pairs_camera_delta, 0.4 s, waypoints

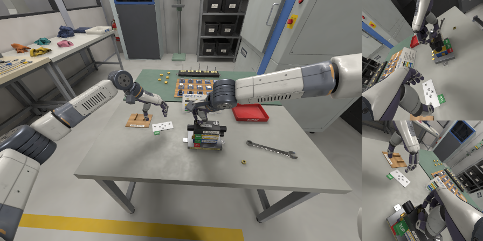R 74 6 595, 0 73 68, -39 -63 68, 5, tips 18 32 107, 18 60 108, 6 44 64, -10 42 57, -22 42 52. L -119 -21 642, 0 73 68, -93 25 -27, 70, tips 15 -4 125, 21 -90 126, 4 -90 125, -12 -90 122, -27 -91 109. Base. Head -2 43. Camera 533, 0 -73 -68

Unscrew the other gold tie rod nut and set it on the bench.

R: position x=-1 y=+0 z=+1 rotation rx=-0.1 ry=-23.1 rz=-20.8 grip=-5 thumb thumb_x=+0 thumb_y=+4 thumb_z=-2 index index_x=+0 index_y=-4 index_z=-1 middle middle_x=+0 middle_y=+0 middle_z=+1 ring ring_x=+0 ring_y=+1 ring_z=+0 little little_x=+1 little_y=+0 little_z=+1 | L: position x=+0 y=+0 z=+0 thumb thumb_x=+0 thumb_y=+0 thumb_z=+0 index index_x=+0 index_y=+0 index_z=+0 middle middle_x=+0 middle_y=+0 middle_z=+0 ring ring_x=+0 ring_y=+0 ring_z=+0 little little_x=+0 little_y=-1 little_z=+0 | base forward=+0 left=+0 turn_left=+0.0
